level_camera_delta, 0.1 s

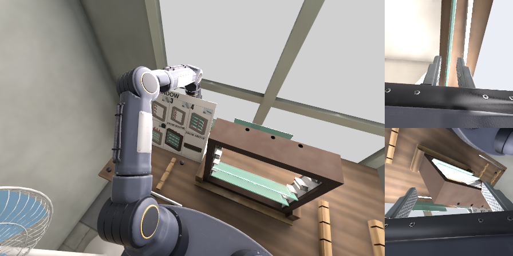R 410 294 104, -42 90 11, -90 -40 -17, 110. L 0 646 628, 0 100 0, 39 0 92, 26. Base. Camera 750, 0 78 62, 100 0 0

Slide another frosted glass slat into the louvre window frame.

R500500500500500500500 L500512500500500500500 B500500500
